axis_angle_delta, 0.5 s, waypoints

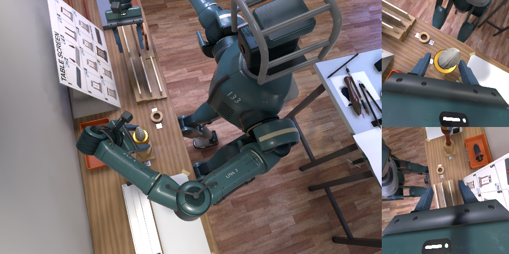R 380 -234 275, 0 61 -79, 100 -1 -1, 61. L 425 61 182, -59 -17 -79, -27 96 0, 68. Base. Camera 423 352 986, -20 -32 -92, -95 30 10

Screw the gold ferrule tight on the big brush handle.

right position: 0.0 0.0 0.0
left position: 0.0 0.0 0.0; rotation: 0.00 0.00 1.00 47.2
